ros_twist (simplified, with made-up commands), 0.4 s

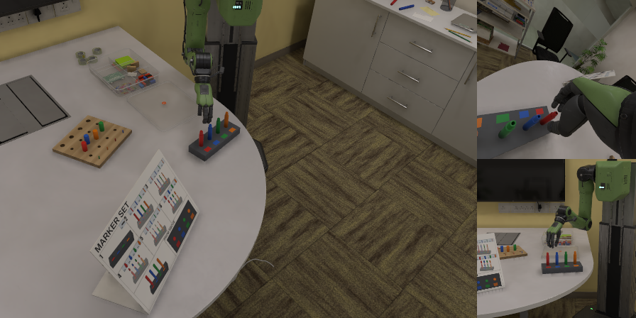R 431 -173 155, 8 -6 -100, 100 2 8, 29, tips 15 25 124, 24 68 125, 6 69 125, -10 40 63. Base. Camera 1752 -349 1247, -69 17 -70, 16 98 8

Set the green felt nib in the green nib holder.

twist: {linear: {x: 0.027, y: -0.169, z: -0.045}, angular: {x: 0.15, y: 0.14, z: -0.82}}
gripper: {position: 0.029}
thumb: {thumb_x: 0.000, thumb_y: 0.000, thumb_z: 0.000}
index: {index_x: 0.000, index_y: 0.000, index_z: 0.000}
middle: {middle_x: 0.003, middle_y: 0.000, middle_z: 0.000}
ring: {ring_x: 0.000, ring_y: 0.000, ring_z: 0.000}
cmd_vel: {linear: {x: 0.000, y: 0.000}, angular: {z: 0.000}}
